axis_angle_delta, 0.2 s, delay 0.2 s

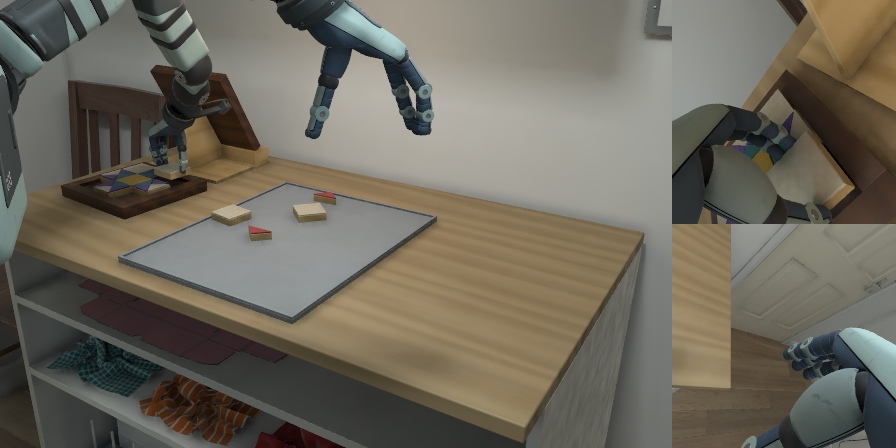R 480 -250 337, 0 0 -100, 100 0 0, 81, tips 13 -10 103, 18 89 104, 3 90 105, -11 90 102. L 346 573 60, 0 0 -100, 57 -82 0, 50, tips 13 -6 105, 20 -68 106, 5 -69 105, -8 -35 48. Base. Camera 267 -853 499, 27 88 -38, 96 -29 0

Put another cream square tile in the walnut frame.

right position: 0.0 0.0 0.0
left position: -0.1 0.1 -0.4; rotation: 0.93 -0.34 -0.17 1.3; gripper: 3.5; thumb: 0.0 -0.6 0.0; index: 0.0 0.4 0.0; middle: 0.0 0.3 -0.1; ring: 0.0 0.0 0.1
base: 0.0 0.0 0.0
